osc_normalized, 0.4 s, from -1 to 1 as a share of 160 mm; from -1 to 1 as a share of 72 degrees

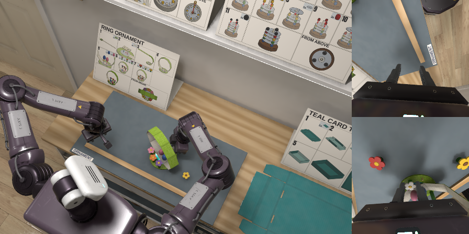R 528 -25 843, -17 30 -94, -86 -51 -1, 29. L 402 272 926, 13 22 -97, -86 50 -1, 50. Base. Camera -80 -370 2398, 43 23 -87, 46 -89 -1

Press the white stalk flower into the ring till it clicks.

[-0.003, -0.002, 0.000, 0.000, 0.000, 0.000, 0.21, 0.000, 0.000, 0.000, 0.000, 0.000, 0.000, 0.09, 0.000, 0.000, 0.000]
